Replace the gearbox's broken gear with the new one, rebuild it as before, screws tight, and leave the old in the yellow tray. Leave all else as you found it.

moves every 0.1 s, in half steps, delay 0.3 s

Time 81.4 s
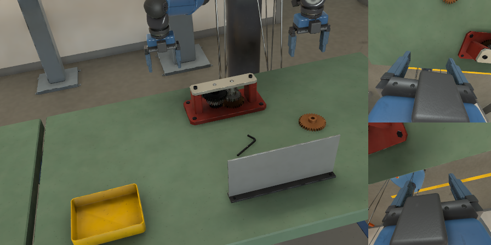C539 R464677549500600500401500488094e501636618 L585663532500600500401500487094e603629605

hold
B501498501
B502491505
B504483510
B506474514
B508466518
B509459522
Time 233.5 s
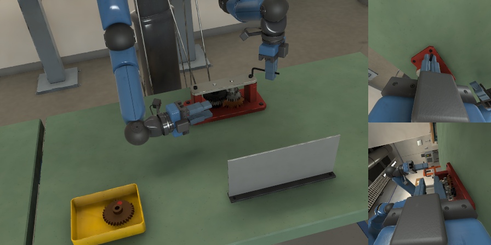C539 R502675481593500538500600500024e435631525 L554671512500600500448500415005e530633586

hold
hold
L494498502498504501500
L488500505498506501500
L485500504500506500500
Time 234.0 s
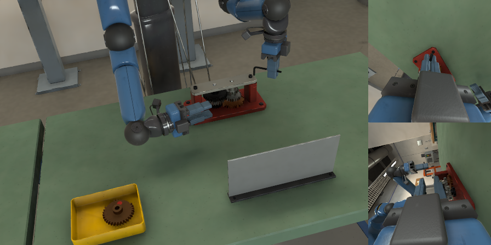C539 R502675481593500538500600500024e435631525 L554671513501600500450501414005e530633586

L487500503500506500500
L491502502
L497506503
hold
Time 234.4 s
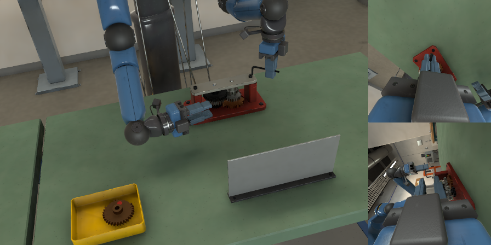C539 R502675481593500538500600500024e435631525 L552671514500600500446500416005e529634588

L501502502
hold
hold
L498500501
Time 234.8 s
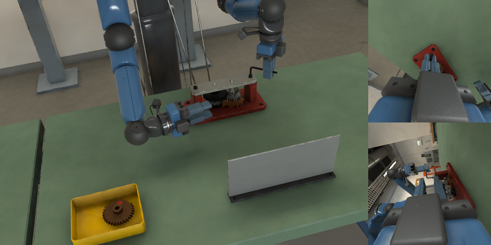C539 R502675481593500538500600500024e435631525 L551672514500600500446500416005e529634588

L498500501500502500500
L499500498
hold
L500500500
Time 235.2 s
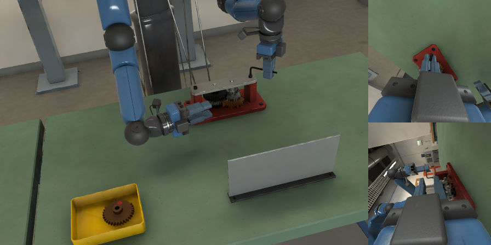C539 R502675481593500538500600500024e435631525 L551672514500600500445500416005e529634588

L501502502
L501504502
L500504500
R500500500
hold
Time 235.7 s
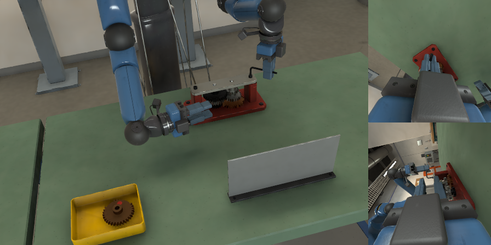C539 R502675481593500538500600500024e435631525 L551673514500600500445500416005e529634588

hold
L497498497500508500500
L492500491500520500500
L489500486500532500500
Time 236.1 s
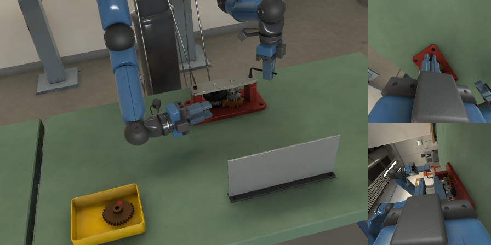C539 R502675481593500538500600500024e435631525 L551673514500600500445500417005e529634588

L483500483500542500500
L478500479500550500500
L474500480498556501500
L470500483498556501500
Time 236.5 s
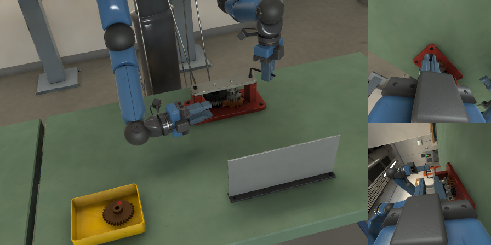C539 R502675481593500538500600500024e435631525 L549673511500600500428500431005e529633586

L467500485500558500500
L466500489501560502500
L464500494500558503500
L463500496498556501500
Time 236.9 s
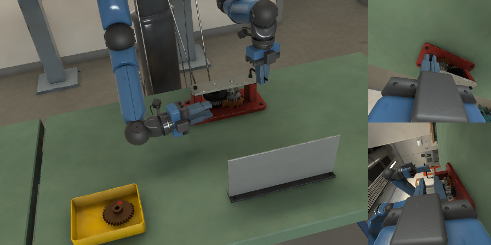C539 R502675481593500538500600500024e435631525 L543673508501600500406501466005e527633584

L464500501500554500500
L466500502501550502500
L468500505500546503500
L469500507500542503500
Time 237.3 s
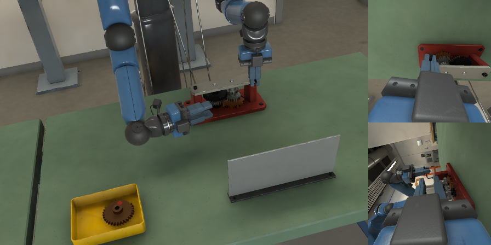C539 R502675481593500538500600500024e435631525 L537673507501600500400501505005e526633584

L472500510501538502500
L476500509501532502500
L479500509501524502500
L484500508501516502500
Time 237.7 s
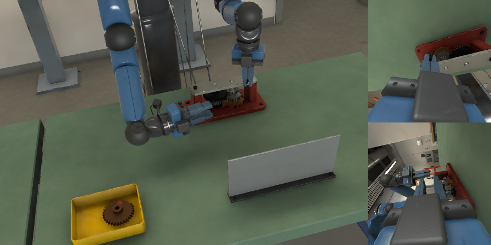C539 R502675481593500538500600500024e435631525 L533673508501600500405501532005e525633585

L487500506501510502500
hold
hold
L493500504500500500500
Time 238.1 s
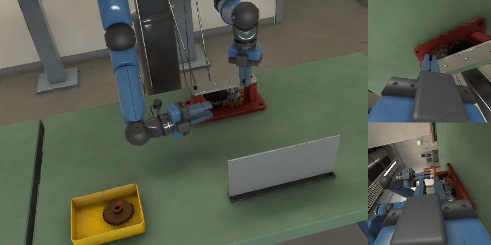C539 R502675481593500538500600500024e435631525 L532673508501600500408501540005e525633586

L498500501500494500500
L504500499501490502500
L506498498501486502500
L506496498500490500500
L502492499
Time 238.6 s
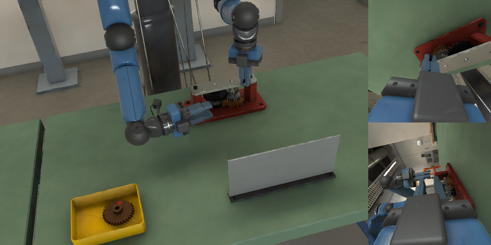C539 R502675481593500538500600500024e435631525 L532673508500600500407501537005e525633585

L502490499
L500490500500498500500
L496494501500490500500
L488498502500478500500
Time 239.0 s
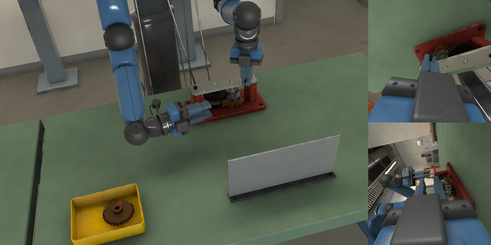C539 R502675481593500538500600500024e435631525 L533672508500600500405500532005e525633585

L478500502500458500500
L470500504500440500500
L464500504500424500500
L461498503500416500500
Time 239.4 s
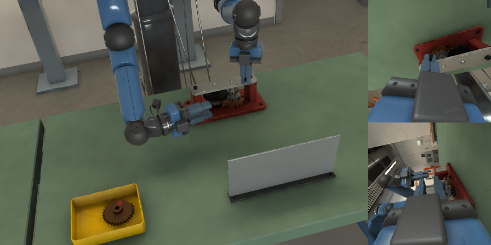C539 R502675481593500538500600500024e435631525 L531671508500600500402500519005e524633585

L461498503498412501500
L461498503498410501500
L460500502500410500500
L462500500501412502500
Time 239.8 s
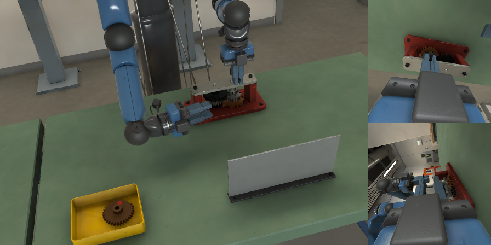C539 R502675481593500538500600500024e435631525 L523671508501600500408501462005e523633586

L464498504500420503500
L467498504498430501500
L476500502500450500500
L486500501500470500500
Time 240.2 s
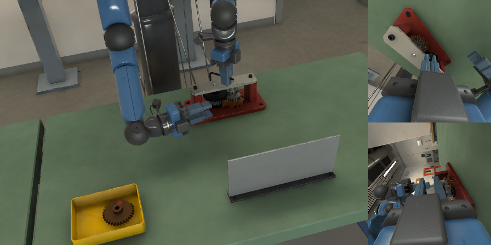C539 R502675481593500538500600500024e435631525 L515671509500600500451500413005e521633586

L493498501500486500500
hold
hold
hold
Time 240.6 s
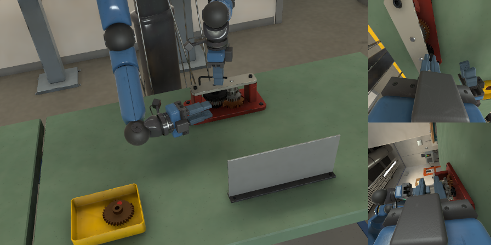C539 R502675481593500538500600500024e435631525 L510671509500600500482500402005e520633586

L496500501500498500500
L490502503500496500500
L487502506500494500500
L488502505
L491502502500498500500
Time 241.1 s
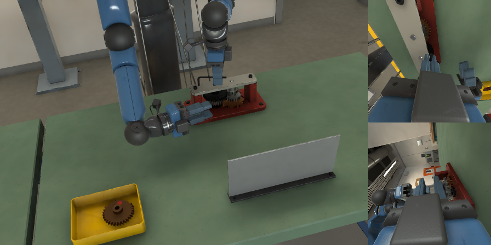C539 R502675481593500538500600500024e435631525 L509671509500600500484500401005e520633586

L496504501
L500504500
L503502500
L501500502
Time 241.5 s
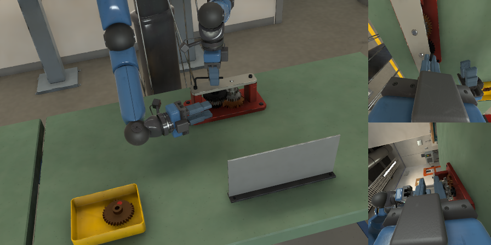C539 R502675481593500538500600500024e435631525 L507672510500600500487500401005e519634586

hold
L500500503500500500500
L500500500
hold
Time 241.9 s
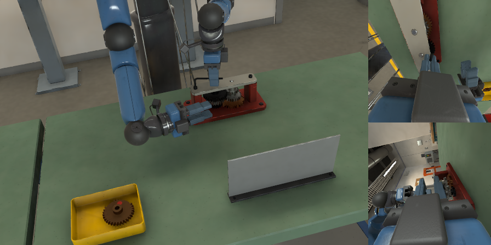C539 R502675481593500538500600500024e435631525 L507672510500600500487500401005e519634587

hold
L500500500
hold
L501502502
L501504502
hold
